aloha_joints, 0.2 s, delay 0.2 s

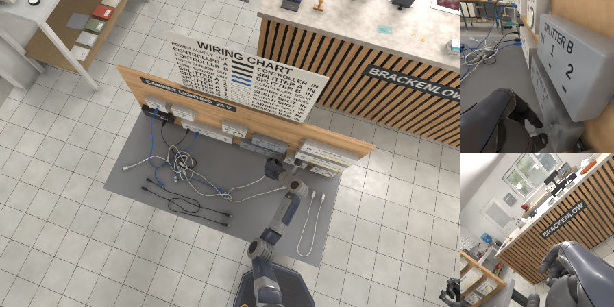R joints 67 27 5 71 83 -105 1, 399 -444 181, 34 93 -14, 94 -34 0, 18, tips 17 24 106, 17 71 108, 7 43 75, -10 40 66, -21 39 59. L joints 15 46 -32 55 -26 -74 124, 697 336 86, 64 6 -77, 8 -100 0, 0, tips 16 -37 124, 16 -58 125, 7 -45 62, -10 -43 56, -22 -42 51. Torso joints 671. Base. Camera 249 405 1402, 30 10 -95, 34 -94 0
[0.268, 0.797, -0.565, 0.954, -0.450, -1.288, 2.167, 0.00, 0.016, -0.037, 0.124, 0.016, -0.058, 0.125, 0.007, -0.045, 0.062, -0.010, -0.043, 0.056, -0.022, -0.042, 0.051, 1.163, 0.477, 0.088, 1.235, 1.447, -1.829, 0.024, 0.19, 0.017, 0.024, 0.106, 0.017, 0.071, 0.108, 0.007, 0.043, 0.075, -0.010, 0.040, 0.066, -0.021, 0.039, 0.059, 0.671, 0.000, 0.000, 0.000]

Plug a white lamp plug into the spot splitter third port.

[0.253, 0.817, -0.563, 0.914, -0.447, -1.265, 2.180, 0.00, 0.023, -0.066, 0.110, 0.022, -0.028, 0.109, 0.007, -0.045, 0.063, -0.011, -0.043, 0.056, -0.021, -0.041, 0.051, 1.162, 0.478, 0.087, 1.232, 1.446, -1.827, 0.023, 0.20, 0.017, 0.024, 0.106, 0.016, 0.071, 0.107, 0.007, 0.043, 0.075, -0.010, 0.040, 0.066, -0.022, 0.039, 0.059, 0.671, 0.000, 0.000, 0.000]
